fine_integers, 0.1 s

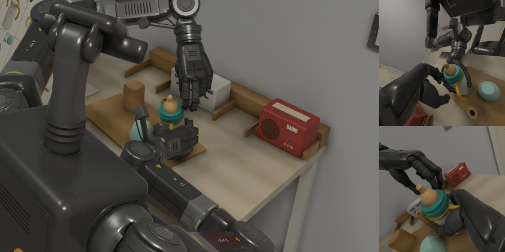R 481 216 77, 53 80 -30, 84 -54 4, 39, tips 11 14 124, 21 65 124, 4 71 125, -12 78 122, -26 79 109. L 504 204 144, 2 -1 -100, 43 90 0, 35, tips 15 -21 124, 23 -69 125, 6 -73 126, -10 -40 66, -21 -39 59. Base. Camera -353 -722 957, 56 59 -57, 76 -65 7
48083,21635,7691,-18912,-10725,-14252,3885,1121,1409,12368,2145,6537,12389,433,7052,12519,-1230,7780,12190,-2638,7919,10864,50385,20411,14390,6950,30449,-104,3488,1459,-2098,12412,2302,-6897,12495,612,-7275,12561,-977,-4012,6612,-2137,-3875,5933,0,0,0

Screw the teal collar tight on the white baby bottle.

48095,21667,7658,-18925,-10728,-14237,2286,1640,3725,12066,2031,6440,12393,433,6652,12419,-1255,7545,12082,-2786,7689,10929,50409,20448,14357,6952,30457,-122,4096,1485,-2133,12396,2902,-8097,12595,614,-7268,12564,-981,-4019,6644,-2147,-3926,5889,3,5,-3
